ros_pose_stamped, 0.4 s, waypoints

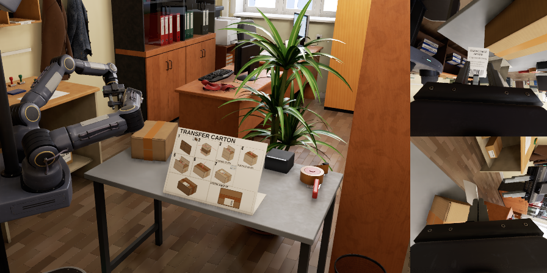R 526 247 247, 6 76 -64, 5 64 76, 0. L 540 384 250, -6 -70 -71, 100 -8 0, 36. Base. Camera -117 -1660 932, 47 80 -37, 87 -50 2
right_pose: {position: {x: 0.5264, y: 0.2466, z: 0.2470}, orientation: {x: 0.034, y: 0.906, z: 0.421, w: 0.017}}
right_gripper: {position: 0.0001}
left_pose: {position: {x: 0.5399, y: 0.3840, z: 0.2504}, orientation: {x: 0.680, y: 0.625, z: -0.282, w: 0.259}}
left_gripper: {position: 0.0363}
base: {forward: 0.0000, left: 0.0000, turn_left: 0.000}

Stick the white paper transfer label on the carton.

right_pose: {position: {x: 0.5261, y: 0.2475, z: 0.2469}, orientation: {x: 0.034, y: 0.906, z: 0.421, w: 0.016}}
right_gripper: {position: 0.0000}
left_pose: {position: {x: 0.5397, y: 0.3849, z: 0.2502}, orientation: {x: 0.680, y: 0.625, z: -0.282, w: 0.259}}
base: {forward: -0.0342, left: 0.1021, turn_left: -0.122}
